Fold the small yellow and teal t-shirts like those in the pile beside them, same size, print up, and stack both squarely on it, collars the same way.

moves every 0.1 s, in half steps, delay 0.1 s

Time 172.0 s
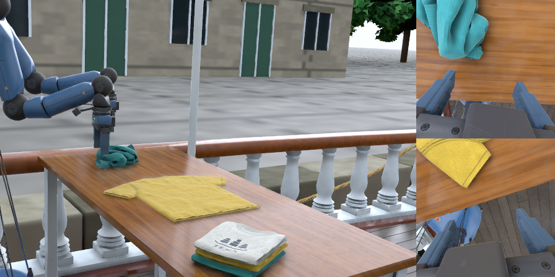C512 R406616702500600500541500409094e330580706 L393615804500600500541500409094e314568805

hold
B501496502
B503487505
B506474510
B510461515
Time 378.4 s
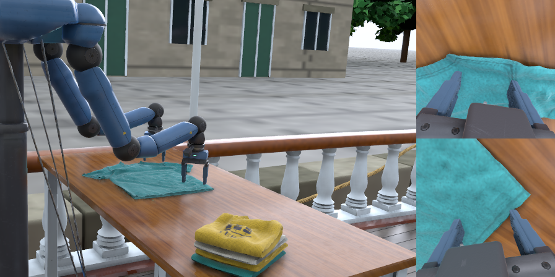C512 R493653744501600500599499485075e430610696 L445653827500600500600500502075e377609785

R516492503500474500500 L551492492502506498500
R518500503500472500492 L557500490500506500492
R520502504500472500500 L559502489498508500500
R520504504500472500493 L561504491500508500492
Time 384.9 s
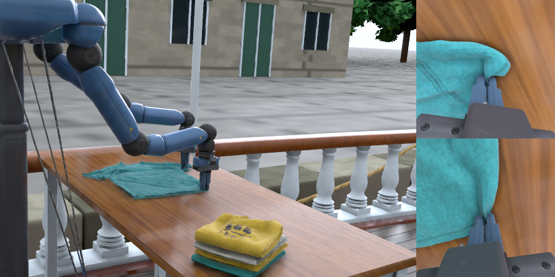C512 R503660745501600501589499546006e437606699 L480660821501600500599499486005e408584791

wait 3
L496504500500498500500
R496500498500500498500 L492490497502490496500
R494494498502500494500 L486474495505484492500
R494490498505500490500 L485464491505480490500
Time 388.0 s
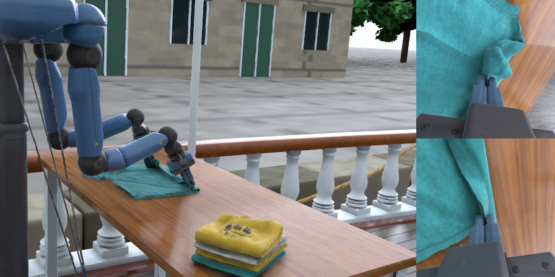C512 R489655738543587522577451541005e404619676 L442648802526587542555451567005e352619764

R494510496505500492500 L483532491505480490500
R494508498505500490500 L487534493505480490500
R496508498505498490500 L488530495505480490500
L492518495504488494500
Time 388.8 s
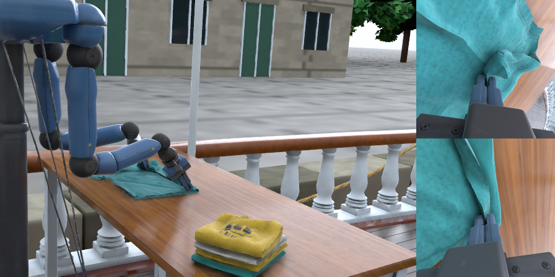C512 R488658737550582527573443538005e398620671 L438656799525582551537443573005e344620763

R500498500
hold
L498500500
R500498500 L490498495
R498496500 L485496493
L483496493
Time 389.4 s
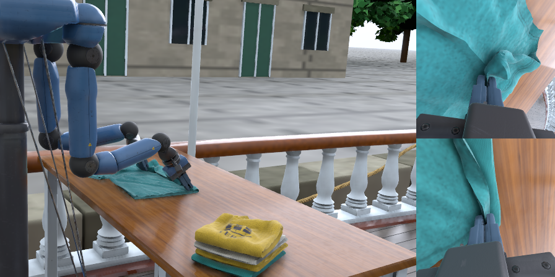C512 R488657737550582527573443538005e398620671 L436656799525582551537443573005e343620763

R498496498500500498514 L485496493500500498515
R498494498 L490494495
R498492500500500500523 L496492498500500500523
R496492498 L498492496498500502500
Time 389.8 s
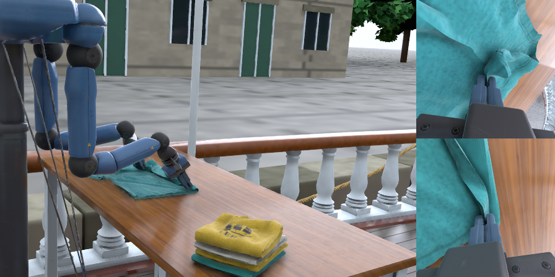C512 R487656737551582527572443538005e397620670 L434655798526582551536442573008e340620762

R494492498498500502500 L498494494
L498496496
R496496498 L496498496
R489496493500500502500 L493496487498500502500
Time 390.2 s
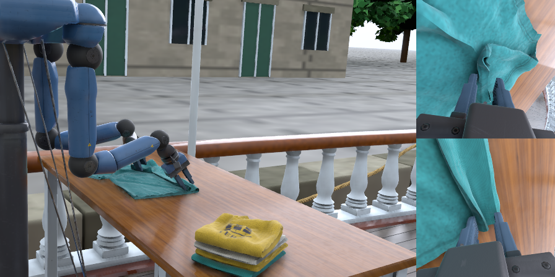C512 R486655737550583526573444539028e397620670 L433654797525582551537443574028e340620762

R479494488 L490494479496500502500
R475494486498500504500 L488494475
R475494486 L488496475498500502500
R477492488498500504500 L488494477496500502500
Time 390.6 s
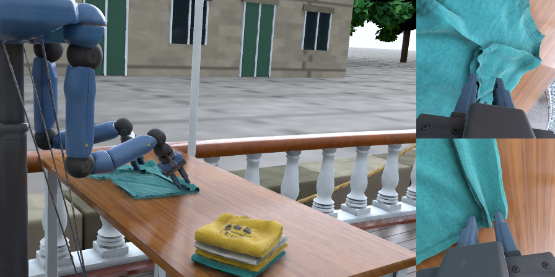C512 R482654734548584525574446539028e395620668 L431653792525584549537445575028e339620762

R479490490498500504503 L490490479496500502503
R485480493498500506500 L491480483494500504500
R489470493495500508505 L495470488492500503505
R490466495495500508500 L497466490492500503500
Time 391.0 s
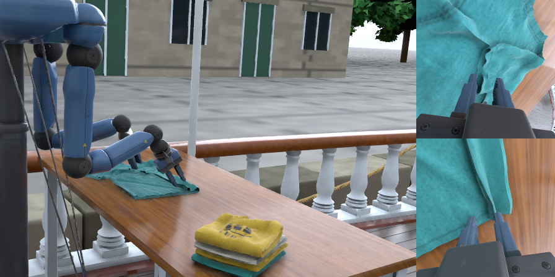C512 R478650732545586524576449540031e393619666 L429649788523586545538449577028e338620763

R490468495497500508500 L495466490494500504504
R490468495497500508500 L495466490494500506500
R490470495496502506500 L495470492494500504500
L498482496496498502500
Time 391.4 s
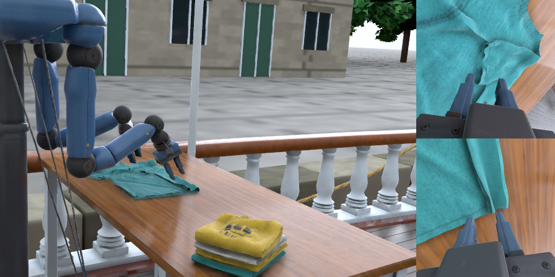C512 R476643731540589521579454542033e396620669 L428642785520589541540454580036e341620763

R500496500500500502503
hold
hold
hold
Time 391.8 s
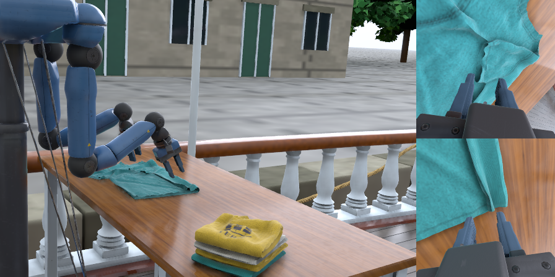C512 R475642731539590520579456542036e397620670 L428641785520590540539456581036e343620762

hold
R500498500 L500498500
R500488500e500490500 L500488500e498490500
R500474500e500474500 L500474500e498474500
R498460500e500462500 L500460500e500462500
R498450500e502458502 L498450500e502458500
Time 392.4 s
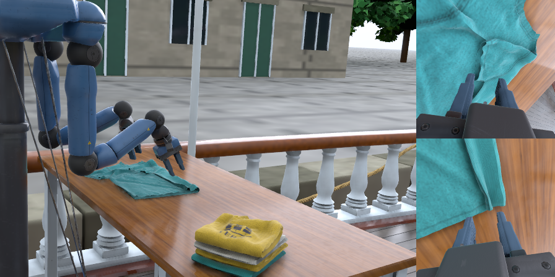C512 R475639731539590520579456542036e397617670 L428638785520590540539455580036e343617762

R500448500e504458502 L498448500e502458500
R500456500e502458500 L500456500e500458500
R500460500e500458500 L500460500e500458500
R500460500e500460500 L500460500e500460500
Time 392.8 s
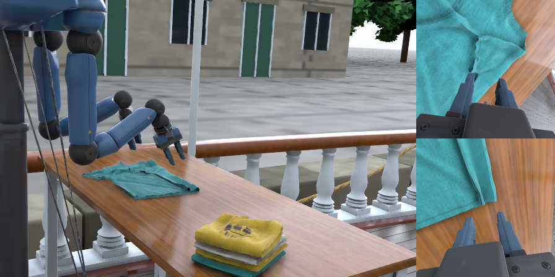C512 R475628731539590521579456541036e397608670 L428627785520590540539455580036e344608762

R500460500e500460500 L500460500e500460500
R500460500e500460500 L500460500e500460500
R500462500e498460498 L500462500e498460500
R500472500e494460496 L500472500e494460500
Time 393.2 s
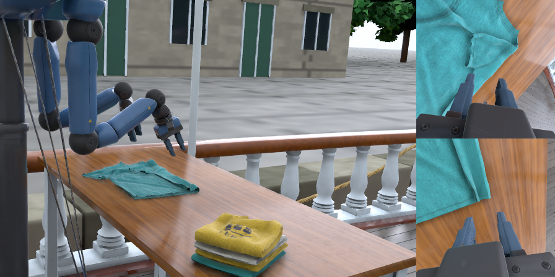C512 R475619731539590520579456542036e398599670 L428618785520590540539455580036e344599762

Re494476496 Le494476500
hold
hold
R500496500
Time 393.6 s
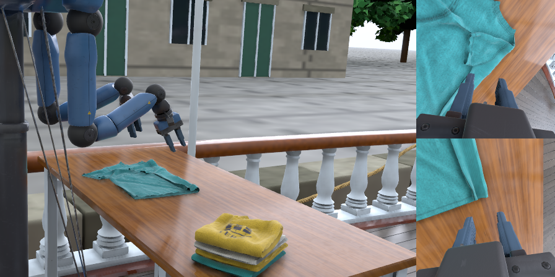C512 R475616731539590520579456541036e397593670 L428615785520590540539456581036e343593762

hold
R502500500
R512520505498500502500 L496502498
R525540512498500504500 L492506497498502502500
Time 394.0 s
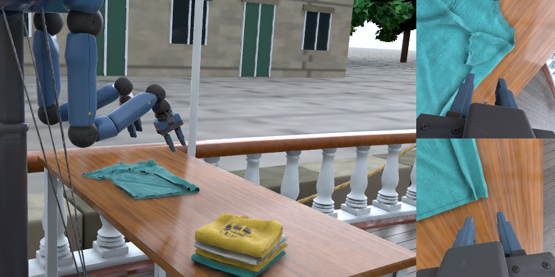C512 R475616731539590520579456542036e397593670 L428614785520590540539456581036e343593762

R531550515498500504500 L490508497496502502500
R533552515498500504500 L488510499496500502500
R531550516498500506500 L488512497496500502500
R531550515498500506500 L486512495496500502500
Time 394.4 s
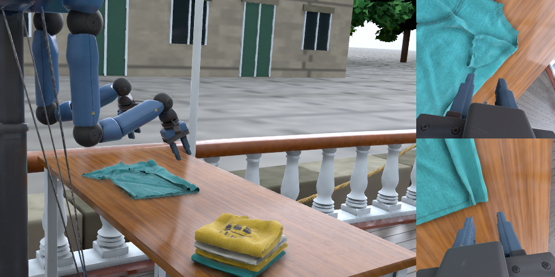C512 R482626734537591519581459542036e401593673 L426616785519591538540458581036e341593763

R531550515498500504500 L484514497496500502500
R531550515498500504500 L484514497496500504500
R531550515498498504500 L484514495496500504500
R531550515498498504500 L484516495496502504500
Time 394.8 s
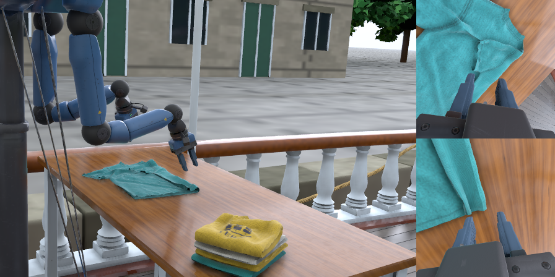C512 R489638737533593517582463543036e407593678 L423619784517592535541461582036e338593762

R525544512 L482518497494502502500
R517536509500500502500 L480518496494500502500
R513532507 L480516494494500504500
R513528507 L480516494494500504500
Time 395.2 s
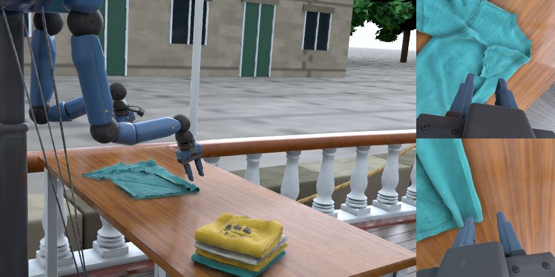C512 R494648740530594516583466544036e413591682 L419623783516594531542465584036e333593762

R508524503 L480518494496502504500
R500518498 L480518494496502504500
R496514498 L480520494494500504500
R494514498 L480518494494500504500
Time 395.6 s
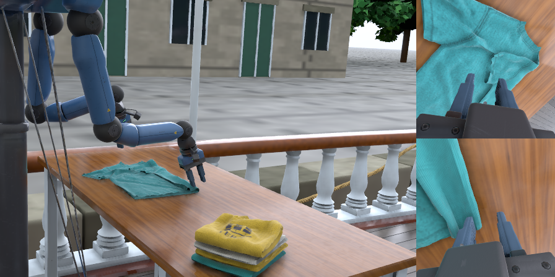C512 R496653741530594516583466544036e415591683 L414627782513595527544470585036e330593762

R488508495 L478518494494502504500
R483502491 L478520494494502504500
R479500488 L478520494494500504500
R479500488 L479520492494500502500
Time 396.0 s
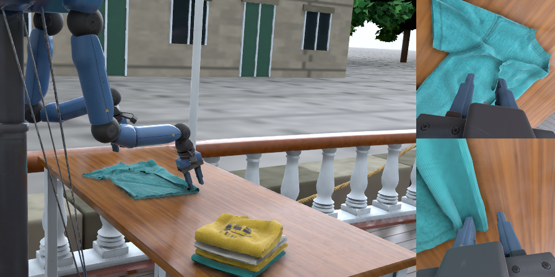C512 R494655739530594516583466544036e413591682 L410632781511597522546475586036e326592761

R479500490 L480518494494500502500
R479500490 L480518494494500504500
R479500488 L478520494494502504500
R479500488 L478520494494502504500
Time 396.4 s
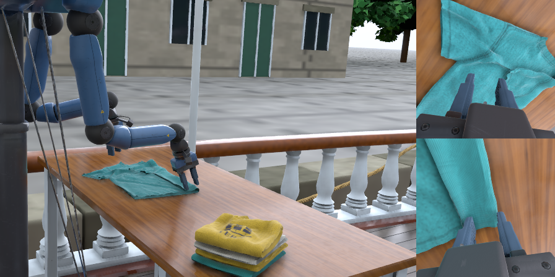C512 R489655737530594516583466544036e408592679 L405636779509598517546480587036e322591760

R479498488 L480518494494500504500
R477496488 L480518494494500504500
R471486486498500504500 L480518494494502504500
R465476483495500508500 L480518494494502504500
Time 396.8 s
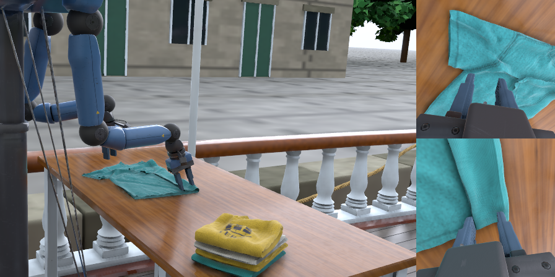C512 R484655734530594516583466544036e404593676 L401641778507599513547486587036e318590759

R461470481495500510500 L480516494496500504500
R460470479495500510500 L482516495496500502500
R448480474493500511500 L482516495494500502500
R430494466491500515500 L482516497494500504500
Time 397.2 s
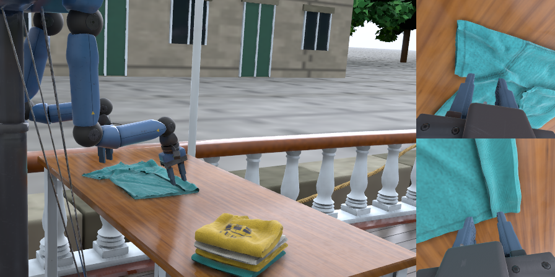C512 R476649730524596513585473545036e400593672 L397644777504600509548490587036e315590758

R423502462491498515500 L484516495496502504500
R423502462493498515500 L484514495496502502500
R423502462493500515500 L484512497496500502500
R425502462493500513500 L486512497496500502500
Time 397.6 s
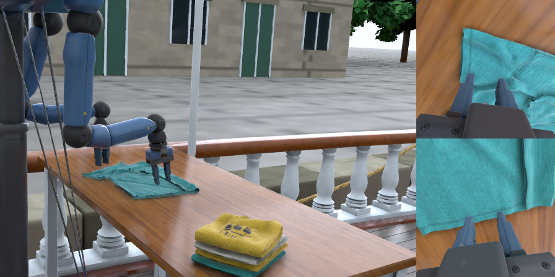C512 R460649722513599507587485547036e392593665 L393648776502600504549495587036e313589757

R434508467493498511500 L488512495496500502500
R448516474495498512500 L488512497496500502500
R454518478495500510500 L488510497
R458518479495500508500 L490508497498502502500
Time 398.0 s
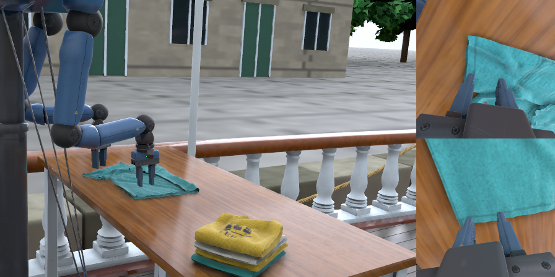C512 R445650715504600502587495548036e385592659 L390651775501600501549498587036e312588755

R473510486
hold
R500500500500500502500 L500500500
R500500500
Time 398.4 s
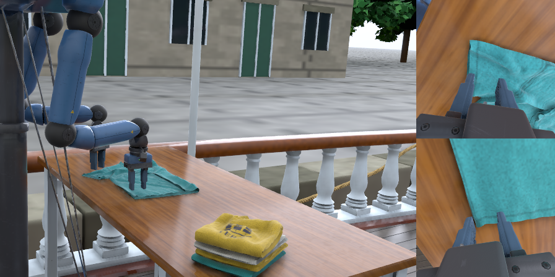C512 R439653712501600500587499548036e382591655 L389652775500600500550500587036e311588755

hold
R500500500
R500506498 L498508500
R502514496 L498518498500498500500
